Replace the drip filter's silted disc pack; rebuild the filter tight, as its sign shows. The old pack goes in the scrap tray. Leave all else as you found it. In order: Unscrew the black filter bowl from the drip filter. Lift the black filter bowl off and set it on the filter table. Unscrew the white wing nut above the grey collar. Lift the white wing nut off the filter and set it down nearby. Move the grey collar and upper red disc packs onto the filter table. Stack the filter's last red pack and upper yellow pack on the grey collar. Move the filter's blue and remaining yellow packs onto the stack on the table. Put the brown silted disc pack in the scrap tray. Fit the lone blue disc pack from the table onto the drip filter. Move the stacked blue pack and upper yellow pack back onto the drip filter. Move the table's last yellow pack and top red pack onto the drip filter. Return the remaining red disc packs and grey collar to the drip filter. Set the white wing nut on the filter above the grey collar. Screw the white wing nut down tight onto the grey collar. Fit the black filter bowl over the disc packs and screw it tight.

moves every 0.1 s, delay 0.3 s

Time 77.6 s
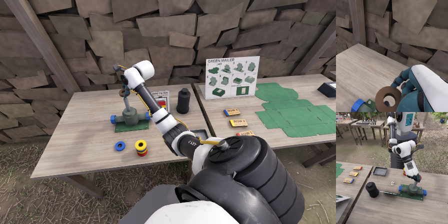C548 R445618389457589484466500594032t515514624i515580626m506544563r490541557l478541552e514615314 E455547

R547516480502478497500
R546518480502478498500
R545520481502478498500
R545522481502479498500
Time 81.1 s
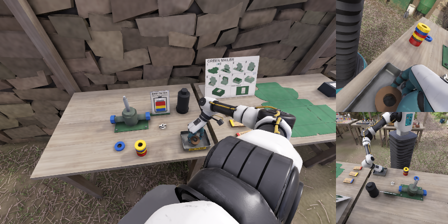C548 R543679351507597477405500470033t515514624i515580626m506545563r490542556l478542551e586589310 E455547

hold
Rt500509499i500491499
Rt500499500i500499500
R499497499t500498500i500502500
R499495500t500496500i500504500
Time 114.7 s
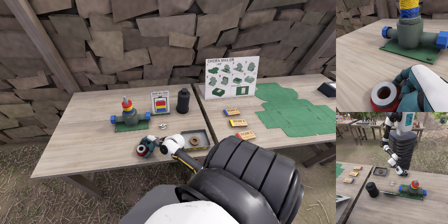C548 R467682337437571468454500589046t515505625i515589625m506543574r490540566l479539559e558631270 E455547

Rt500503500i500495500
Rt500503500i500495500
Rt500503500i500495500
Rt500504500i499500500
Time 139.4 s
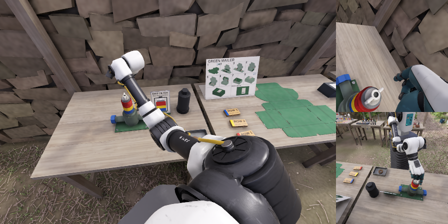C548 R450618392500600500434500575067t515491624i515603625m507543574r490540566l478539557e501608315 E455547

R558507517
R558507517
R558507518500501500500
R559507518500502500500
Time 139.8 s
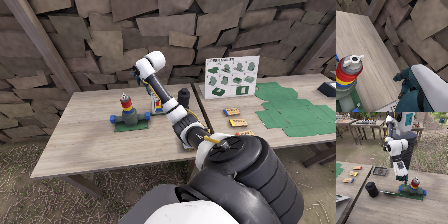C548 R472621399500600500436500576066t515491624i515602625m507543574r490540566l478539559e522610321 E455547

R558507518
R558507517
R557507517501502500500
R557507517
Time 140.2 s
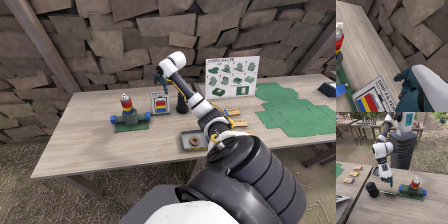C548 R495625407500600499437501578066t515491624i515602625m507543574r490540566l478539560e546604324 E455547

R556507517
R547505514500501500500
R535503510
R519501505
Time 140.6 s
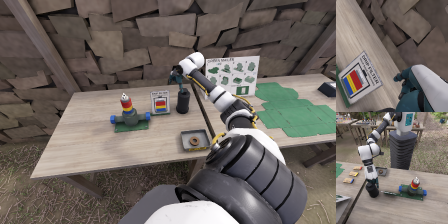C548 R517628414500600500438500579066t515491624i515602625m507543574r490540566l478539560e565593324 E455547

hold
hold
hold
hold
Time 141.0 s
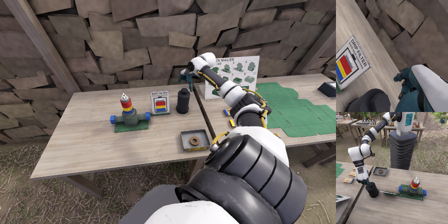C548 R529630418500600500439500579066t515491624i515602625m507543574r490540566l478539560e571586324 E455547

hold
R499499498
hold
hold
R499498498
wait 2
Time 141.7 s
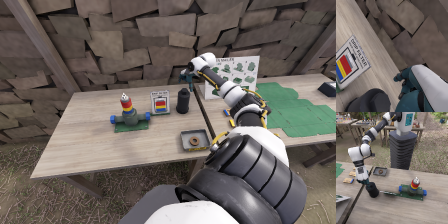C548 R529630418500600500439500579066t515491624i515602625m507543574r490540566l478539560e571586324 E455547

Ri501500500m500500501
Rt500499500i502501500m499501512r500499505l501499501
Rt500498499i504502499m498512532r499501525l502497513
Rt500497499i505503499m498540546r497527550l499509538
Rm498559537r497560549l493541547
Rm500543519r499559529l491565528
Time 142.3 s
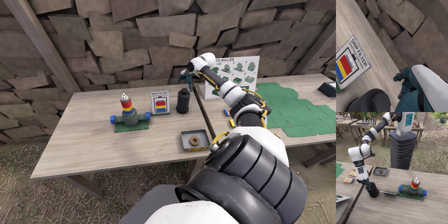C548 R529630418500600500439500579067t515491624i516603625m506543582r490539569l479539561e571587324 E455547

Ri501501500m500525502r500542505
Rm500511499r500518498l499525495
Rl501508497
Rl501505498
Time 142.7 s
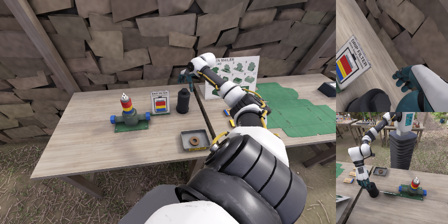C548 R529630418500600500439500579096t515488623i521605624m504597626r487595624l472587609e571587324 E455547

Rl500504498
R500501499t500501500i500498501m500499500r500498500l500501499
R500512499
R501523499
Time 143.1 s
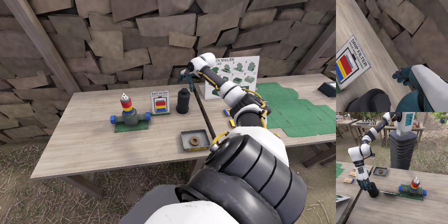C548 R529630418500600500439500579096t515488623i521606624m504606625r487607622l472603603e571587324 E455547

R501531499
R500533499
R499530499
R500523499
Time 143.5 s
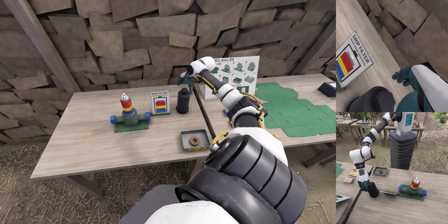C548 R529637418500600500439500579096t515489623i521604625m504605625r487605622l472603603e570589324 E455547

R500512498
R500504498
hold
hold
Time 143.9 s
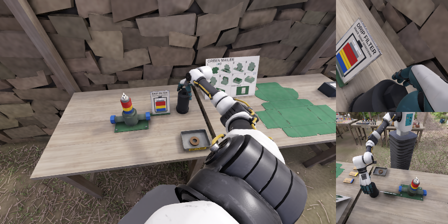C548 R529648418500600500439500579096t515489623i521604625m504605625r487605622l472603603e565595322 E455547

hold
hold
hold
R500497499
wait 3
Rt500513501i500491500m500491500r500493500l500496503
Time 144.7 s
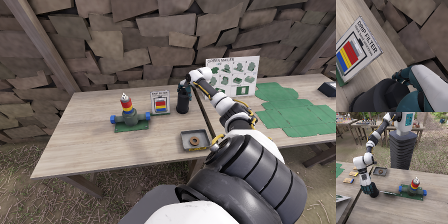C548 R529649419500600500439500579096t515489623i521604625m504605625r487605622l472603603e565596322 E455547

Rt500516501i500488500m500487500r500489500l500493504
Ri500488500m500487500r500489500
Ri500501500m500494500r500490500l500493503
Rt500505501i500497501m500499501r500493500l500492503
Rt500521500i500488501m500496500
Rt501535497i499479500m500491500
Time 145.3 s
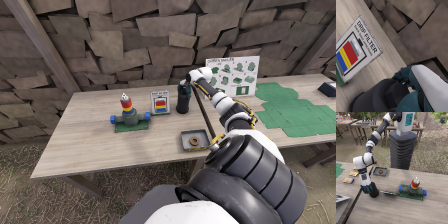C548 R530648419500600500439500579077t515501624i521594625m504594625r487595622l472597606e565596322 E455547

Rt503546491i499474499m500487499
R500495498i499474499m500486499
R500487499m501486499
R499474499t503541492m501486499r501494500
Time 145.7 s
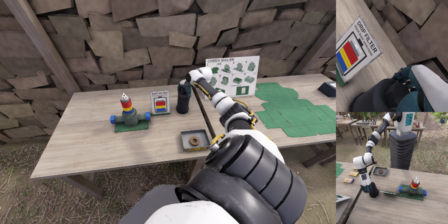C548 R530648419500600500439500579075t515504625i521594625m504594625r487588622l472590609e565596322 E455547

R497459498t502537494i499477500m501487499r500495500
R494448496t502532495i499480500m501488499
R489441494500499500500t501528497i499482501m501490500r500497500
R484437493500498500500t501525498i499484501m501491500r501498500
